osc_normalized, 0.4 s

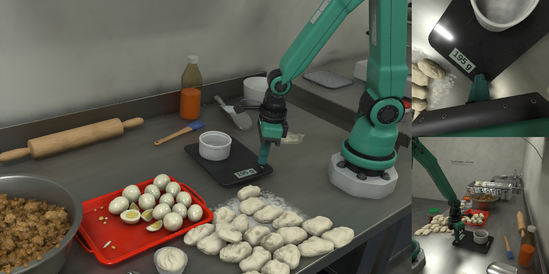R 270 34 46, 5 1 -100, 12 -99 0, 0. Camera 325 1003 619, 9 -87 -48, -99 -14 7

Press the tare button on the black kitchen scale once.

[-0.007, 0.003, -0.029, 0.000, 0.000, 0.000, 1.00]
